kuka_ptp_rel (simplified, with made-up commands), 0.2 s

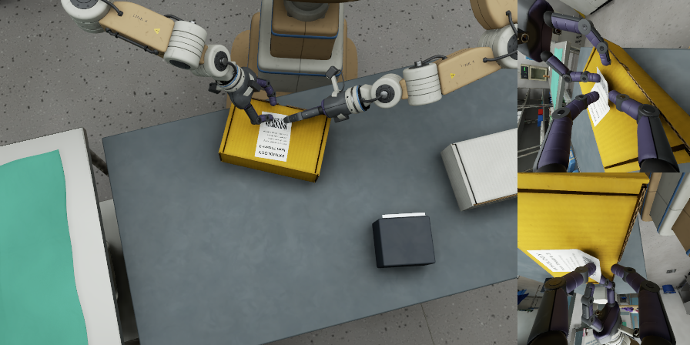R joints 85 38 -94 117 -51 -5 -6, 361 -82 104, 9 55 -83, -99 17 0, 22, tips 0 -20 146, 0 19 146. L joints 60 31 -78 104 -35 -5 83, 383 -29 108, 13 -84 -53, -44 43 -79, 12, tips 0 15 146, 0 -14 147. Torso joints 512. Base. Camera 807 -81 1280, -24 -2 -97, -6 100 0

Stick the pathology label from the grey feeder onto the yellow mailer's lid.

R: PTP_REL {A1 -1.51, A2 -0.29, A3 -0.57, A4 -0.75, A5 0.98, A6 -1.07, A7 -1.38}
R: GRIP(21.7)
L: GRIP(13.3)
